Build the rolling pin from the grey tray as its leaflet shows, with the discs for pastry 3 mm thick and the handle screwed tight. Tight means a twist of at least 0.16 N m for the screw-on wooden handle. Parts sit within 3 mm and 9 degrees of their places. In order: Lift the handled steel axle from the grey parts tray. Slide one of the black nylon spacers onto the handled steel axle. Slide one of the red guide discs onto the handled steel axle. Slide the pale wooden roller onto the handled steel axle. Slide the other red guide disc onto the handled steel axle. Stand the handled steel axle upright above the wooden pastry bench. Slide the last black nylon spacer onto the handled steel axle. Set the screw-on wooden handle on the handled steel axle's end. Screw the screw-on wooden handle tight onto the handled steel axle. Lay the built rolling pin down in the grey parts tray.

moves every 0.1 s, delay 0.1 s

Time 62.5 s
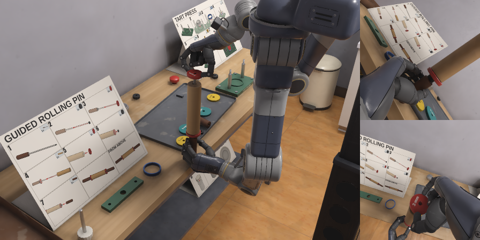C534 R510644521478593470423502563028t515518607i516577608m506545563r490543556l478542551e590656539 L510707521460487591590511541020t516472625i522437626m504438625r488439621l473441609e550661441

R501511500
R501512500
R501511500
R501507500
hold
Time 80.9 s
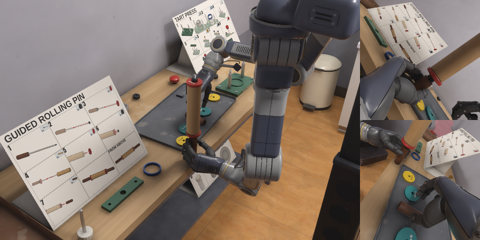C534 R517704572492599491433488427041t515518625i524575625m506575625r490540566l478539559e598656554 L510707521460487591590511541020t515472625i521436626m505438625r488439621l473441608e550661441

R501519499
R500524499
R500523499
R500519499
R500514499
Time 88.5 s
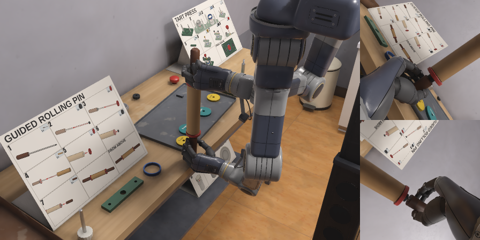C534 R510638520464498593407499464027t515525624i524567625m506567625r490543556l478542551e602660536 L510707521460487591591511541020t516472625i523436626m505438625r488439621l472441609e550661441

Rt501494500i500507500m500506500r500498503l501498502 Li498518493l500502500
Rt500496500m500505500r500497504l500499502
Rr500498507l500498505
Rl500500504
R501499500499500500500r500499503l500500502
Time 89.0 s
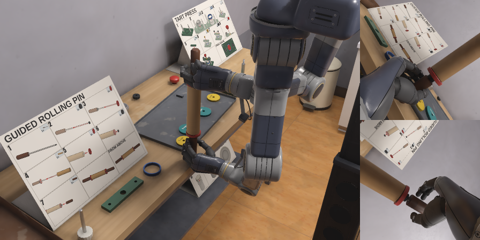C534 R510638520464498593407499464039t515520624i524574625m506574625r490540562l478540555e602660536 L510707521460487591591511541020t516472625i522436626m505438625r488439621l472441609e550661441

R501497500494500498500r500500502l501500502
R501493499489500495500r500500502l500500502 L500503499
R501486499483500493500 Lm499506498l501501499
R500479500477500492500r500500501l500500501
R500476501475500491500r500500501
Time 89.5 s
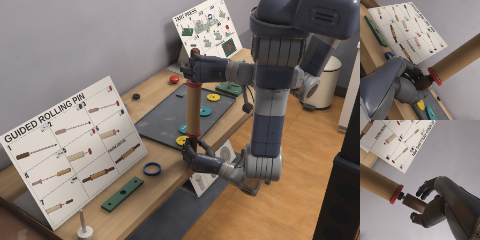C534 R510635520465520592406499465039t515519624i524574625m506574625r490540565l478540558e597659535 L510707521460487591590511541020t516472625i522436626m504438625r488439621l472441609e550661441

R500477501475500490500
R499482501473501488500l501499501
R499488502471501486500
R499492503472498484500
R499495503475494483500
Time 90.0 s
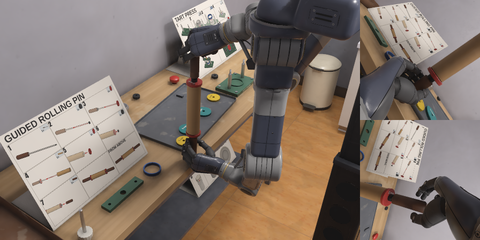C534 R510627520477569568407503465039t515519624i524574625m506574625r490540566l479539559e578650530 L510707521460487591591511541020t516472625i522436626m504438625r488439621l473441608e550661441

R500497502483493486500
R501498502490494490500
R500498501494495492500e492493496
R499498501495495493500e496494476
R499497501494495493500e500492454
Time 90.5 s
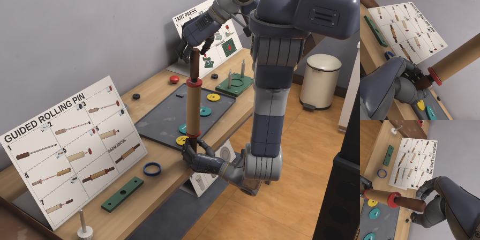C534 R510626521488588547413514452039t515519624i524574625m506574625r490540566l479539559e569643528 L510707521460487591590511541020t516472625i522436626m504438625r488439621l473441608e550661441

R500499501495495492500e502485441
R501500501496493491500e501475436
R501501501496490489500e498464440 Lt496469487i498519493
R500501500496488488500e494457451
R500501500496488488500e492454464
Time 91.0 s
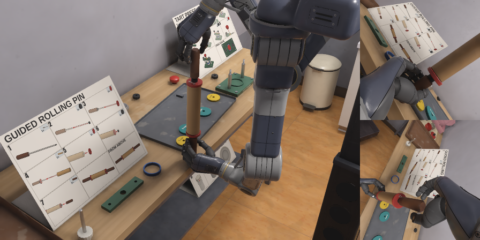C534 R510626521499593537425523438039t515519624i524574625m506574625r490540566l479539559e569632498 L510707521460486591591511541020t516472624i522436626m504438625r488439621l472441608e550661441

R500501501497482485500e489445470
R500502501499470479500e484429477
R501502499502457480500e487432486
R503502498503449490500e496452491
R504502499503452497500e503473492
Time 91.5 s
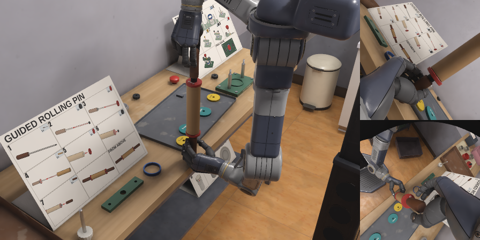C534 R509628520508592539480539410040t515519624i524574625m506574625r490540566l479539559e562599483 L510707521460486591590511541020t516472624i521436626m503438625r488439621l472441608e550661441

R505501500502464500500e504481493
R503500501500477501500e502485496
R502499501500490500500
R501499501
R501500500500500500500
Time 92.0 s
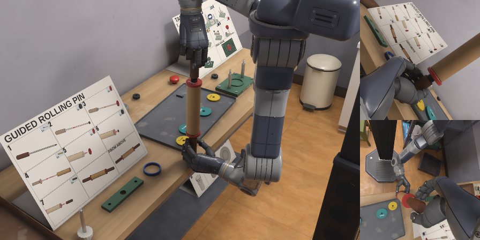C534 R510628520489591540524541412040t515519624i524574625m506574625r490540566l479539559e564589481 L510707521460486591590511541020t516471624i521436626m503438625r488439621l472441608e550661441

hold
Rt500505500i500495500m500495500
hold
Rt500505500i500495500m500495500
Rt500505500i500495500m500495500
Rt500501500i500495500
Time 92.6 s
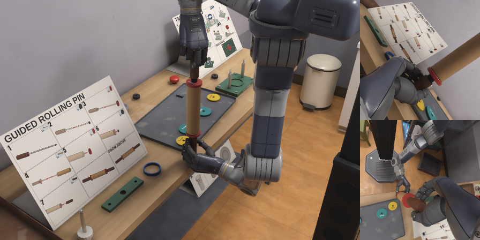C534 R510628520489591540524541412030t515524625i524569625m506569625r490540566l479539559e564589481 L510707521460486591590511541020t516471624i521436626m503438625r488439621l472441608e550661441

Rt501507498i500497499m500498499r500500499
Rt502520494i499493497m500493496r500500497l500500498
Rt503528490i498489496m500489495l501500497 Lt495469488m501506498
R501499500500505500500i498488496m500487495r500500497e501494499
R500499501500516500500t502527490i498487496m500485494r500500497l501501497e502487497
R499499501501528501500i498486496r500500497
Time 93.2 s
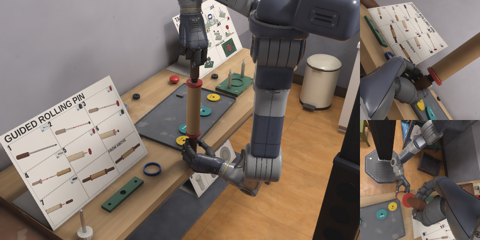C534 R510628520491592539522540411024t515528623i524567625m506568625r490540563l479539557e564588481 L510707521460486591591511541020t516471624i521436626m504437625r488439621l472441608e550661441

R498499501502541500500i498487496r500500497l500500498e502493498
R497499501502549500500t503525491m499485494r500500497l500500498
R497499502501552500500t503524492i498488497m499486495l500500498e505500495
R499499503501553500500t503523492i498489497m500487495r500501498l500501498
R499499503501552500500t503522493r500501498e506502494
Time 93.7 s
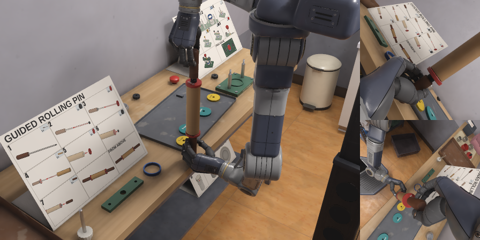C534 R509628520521591534453540421024t515528624i524567625m505568625r490540559l479540553e565585479 L510707521460486591591511541020t516471625i521436626m504437625r488439621l472441608e550661441

R499499503502552499500t502521493i499489497l500501499
R501499504501552499500i499490497m500488495r500501499l500501499e508503494
R501499504501552499500t502520493e507504493
R502499503501552499500r499501499e505506495
R502499504501552499500
